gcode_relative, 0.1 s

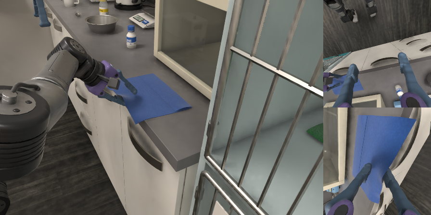R 594 -152 917, 70 1 -71, -71 0 -70, 29. L 438 151 1076, 0 0 -100, 0 100 0, 100. Camera 350 -750 1322, 43 70 -57, 87 -49 5

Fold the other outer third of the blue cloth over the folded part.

T1 G91 G1 X-0.9 Y0.9 Z1.1 A0.0 B0.0 C0.0 S11.8
